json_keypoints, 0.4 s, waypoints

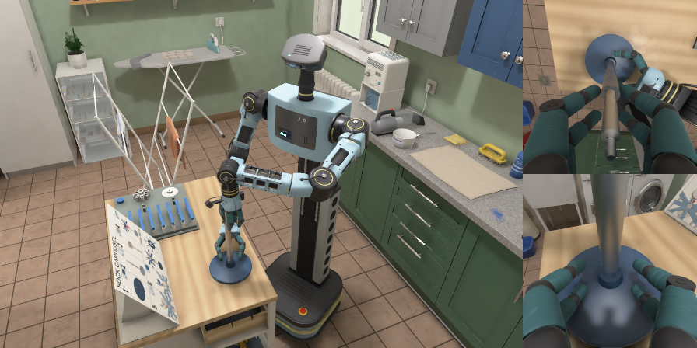R 516 -11 44, 65 58 -50, 67 -74 0, 55, tips 19 -36 131, 19 36 131, -19 37 131, -19 -38 131. L 513 11 234, 0 0 -100, -45 -89 0, 21, tips 19 19 131, 19 -19 131, -19 -19 131, -19 19 131. Base. Camera 1239 735 1155, -64 -52 -57, -63 78 -1
{"right": {"points": [438.2, -80.6, 103.9, 490.3, 17.3, 44.4, 540.9, -38.8, 44.5], "thumb": [18.7, -36.0, 131.1], "index": [18.6, 35.7, 131.3], "middle": [-18.6, 36.5, 131.0], "ring": [-18.6, -38.3, 131.4]}, "left": {"points": [513.3, 10.2, 353.8, 504.1, -8.0, 233.8, 522.7, 29.0, 233.9], "thumb": [19.0, 18.6, 131.2], "index": [18.6, -19.0, 131.0], "middle": [-18.6, -18.6, 131.1], "ring": [-18.6, 18.5, 130.9]}, "base": [0.0, 0.0, 0.000]}

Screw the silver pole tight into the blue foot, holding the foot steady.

{"right": {"points": [438.8, -81.5, 99.9, 490.3, 16.6, 40.2, 541.1, -39.9, 39.6], "thumb": [18.7, -35.8, 131.1], "index": [18.6, 37.0, 131.1], "middle": [-18.6, 38.6, 131.6], "ring": [-18.6, -33.3, 130.4]}, "left": {"points": [513.3, -2.6, 353.3, 517.5, -21.2, 233.2, 508.3, 16.5, 233.3], "thumb": [18.0, 19.1, 131.2], "index": [18.6, -16.6, 131.2], "middle": [-18.6, -11.0, 131.1], "ring": [-18.6, 11.7, 130.9]}, "base": [0.1, 0.0, 0.000]}
